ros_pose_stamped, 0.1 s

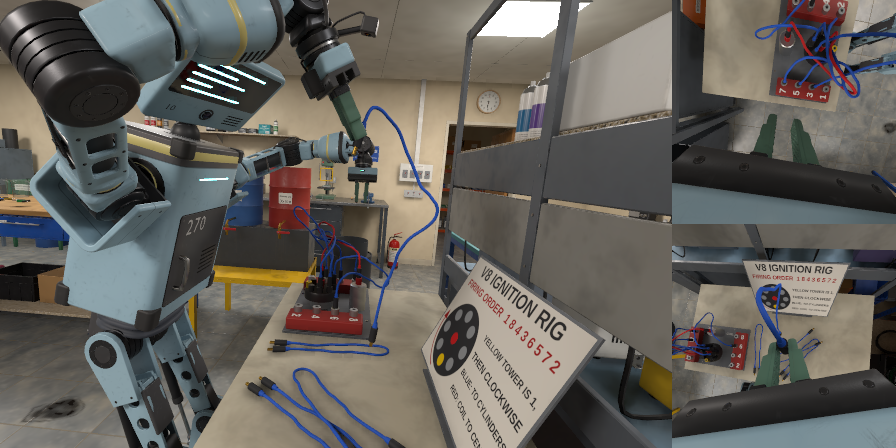R 499 -292 520, 47 17 -87, 33 -94 -1, 13. L 517 401 351, -1 -26 -96, -100 7 -1, 21. Base. Camera 512 -855 455, -7 98 -16, 100 8 5
right_pose: {position: {x: 0.4988, y: -0.2918, z: 0.5198}, orientation: {x: -0.953, y: -0.163, z: -0.253, w: 0.046}}
right_gripper: {position: 0.0132}
left_pose: {position: {x: 0.5166, y: 0.4009, z: 0.3506}, orientation: {x: 0.677, y: -0.724, z: 0.094, w: 0.094}}
left_gripper: {position: 0.0213}
base: {forward: 0.0000, left: 0.0000, turn_left: 0.000}

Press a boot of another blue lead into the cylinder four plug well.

right_pose: {position: {x: 0.4988, y: -0.2918, z: 0.5200}, orientation: {x: -0.952, y: -0.162, z: -0.254, w: 0.046}}
right_gripper: {position: 0.0003}
left_pose: {position: {x: 0.5165, y: 0.4012, z: 0.3505}, orientation: {x: 0.677, y: -0.724, z: 0.094, w: 0.094}}
base: {forward: 0.0000, left: 0.0001, turn_left: 0.000}
